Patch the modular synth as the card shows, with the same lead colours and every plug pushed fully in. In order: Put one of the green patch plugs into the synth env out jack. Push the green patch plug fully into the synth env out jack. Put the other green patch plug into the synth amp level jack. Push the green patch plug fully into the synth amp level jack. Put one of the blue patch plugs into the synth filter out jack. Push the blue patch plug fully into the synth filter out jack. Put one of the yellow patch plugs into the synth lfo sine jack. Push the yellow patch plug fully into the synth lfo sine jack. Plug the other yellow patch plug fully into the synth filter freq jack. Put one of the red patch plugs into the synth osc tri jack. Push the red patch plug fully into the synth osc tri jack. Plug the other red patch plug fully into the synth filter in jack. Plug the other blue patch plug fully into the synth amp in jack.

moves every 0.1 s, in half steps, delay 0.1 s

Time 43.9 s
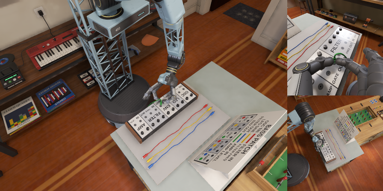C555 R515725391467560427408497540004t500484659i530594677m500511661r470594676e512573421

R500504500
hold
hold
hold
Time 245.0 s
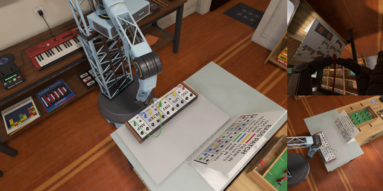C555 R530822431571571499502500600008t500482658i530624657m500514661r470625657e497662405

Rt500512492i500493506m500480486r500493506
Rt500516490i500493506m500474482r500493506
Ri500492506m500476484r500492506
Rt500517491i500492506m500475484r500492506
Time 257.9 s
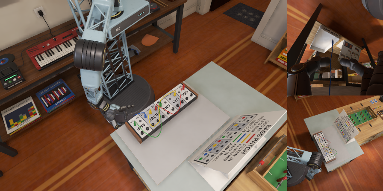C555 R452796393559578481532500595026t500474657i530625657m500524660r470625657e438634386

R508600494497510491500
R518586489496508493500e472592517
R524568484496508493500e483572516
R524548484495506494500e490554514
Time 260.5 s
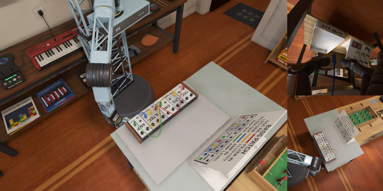C555 R471824383565571473539500592023t500476658i530625657m500522660r470625657e441661391

Rt500504500m500495500
Rm500495500
Rt500503500m500495500
Rt500503500m500495500
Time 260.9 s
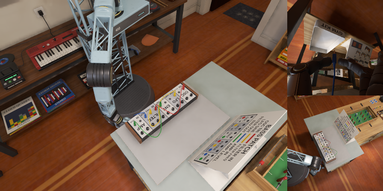C555 R471823383565571473539500592013t500480658i530625657m500516660r470625657e441660391

Rt500504500m500495500
Rt500499500m500499500
Rt500505496i500497503m500490494r500497502
Rt500512492i500493506m500481487r500494505
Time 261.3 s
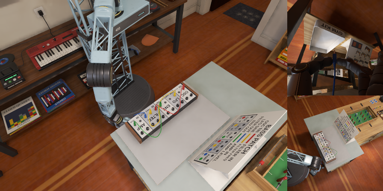C555 R471823383565571473539500592009t500481658i530625657m500513660r470624657e441660391

Rt500517490i500493506m500475482r500493506
Ri500492506m500476484r500492506
Ri500492506m500475484r500492506
R498500501i500492506r500492506
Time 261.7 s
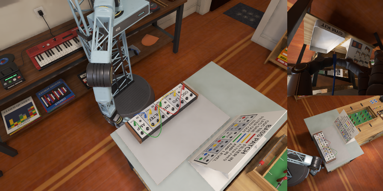C555 R471823383565571473539500592005t500483656i530616664m500512658r470616664e441660391

R491494508500490500500t500516491i500492505r500492505
R485486514501480502500i500492505r500492505
R480474519503470505500i500492505r500492505e515470492
R477466522502464507500i500492505r500492505
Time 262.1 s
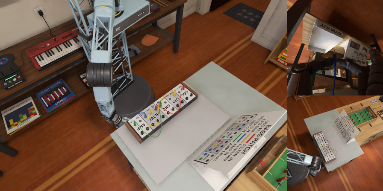C555 R469822385566572479531500595005t500483657i530606671m500512659r470606671e443657390

R470454522502460507500
R468444522502460507500
R468426516500462506500
R467410511500466506500
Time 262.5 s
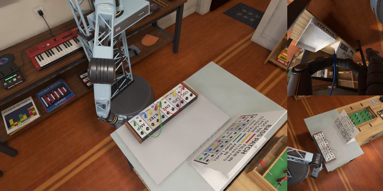C555 R463812391565576497504500600005t500483657i530600675m500512659r470599675e449646388

R469396505500472506500
R471390500500478506500
R472388496501484504500
R473388492501486502500
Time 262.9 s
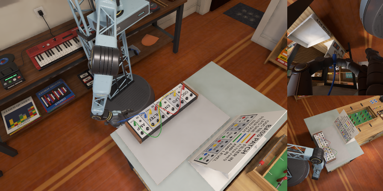C555 R457791392561579508486501599005t500483657i530600675m500512659r470599675e456626387

R476388491501488502500
R476388489501490502500
R476388489499490502500
R474388488499490502500
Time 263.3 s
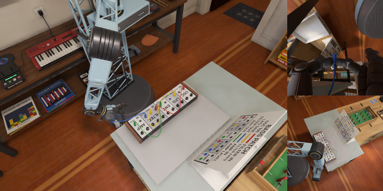C555 R451769390558580513479500598005t500483657i530600675m500512659r470599675e459606389

R474388484499492502500
R474390482502492501500
R473390479502492499500
R474392476501492498500
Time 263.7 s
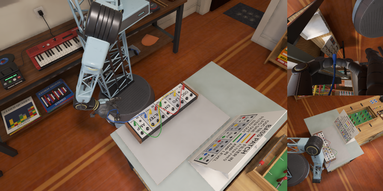C555 R446746388556581516473500596005t500483657i530600675m500512659r470599675e461588393

R477394466501494498500
R482398455501494498500
R486402442501494496500
R490406434501494496500
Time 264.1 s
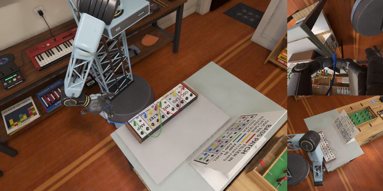C555 R441725380556581518469500595005t500484657i530600675m500512659r470599675e461573399

R496410428504496495500
R500414423502496494500
R507418421502496494500
R513422420502496494500
